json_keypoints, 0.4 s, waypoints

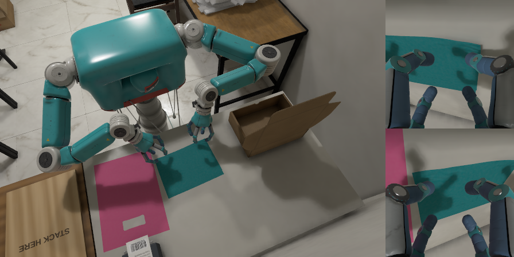R 403 -36 69, 31 42 -85, 57 64 52, 54, tips 0 -34 123, 34 0 123, 0 34 123, -34 0 123. L 403 146 72, 31 -27 -91, -59 69 -41, 54, tips 0 34 123, 34 0 123, 0 -34 123, -34 0 123. Base. Camera 811 -25 944, -46 16 -88, 39 92 -3
{"right": {"points": [366.5, -87.3, 171.5, 382.3, -59.9, 50.0, 424.1, -12.8, 88.5], "thumb": [0.0, -33.6, 123.4], "index": [33.6, 0.0, 123.3], "middle": [0.0, 33.7, 122.8], "ring": [-33.6, 0.0, 123.2]}, "left": {"points": [365.0, 178.6, 181.2, 380.8, 171.5, 56.8, 424.7, 120.0, 87.5], "thumb": [0.0, 33.9, 123.4], "index": [33.9, 0.0, 123.4], "middle": [0.0, -33.8, 123.1], "ring": [-33.5, 0.0, 123.3]}, "base": [0.0, 0.0, 0.000]}

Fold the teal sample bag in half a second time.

{"right": {"points": [379.3, -87.2, 190.2, 379.5, -59.1, 67.9, 425.7, -12.3, 100.9], "thumb": [0.0, -33.3, 123.3], "index": [34.1, 0.0, 123.2], "middle": [0.0, 33.8, 122.8], "ring": [-34.1, 0.0, 123.1]}, "left": {"points": [379.4, 178.4, 199.7, 378.9, 170.9, 74.4, 426.2, 119.7, 99.1], "thumb": [0.0, 33.5, 123.8], "index": [34.0, 0.0, 123.3], "middle": [0.0, -33.4, 123.7], "ring": [-33.6, 0.0, 123.2]}}
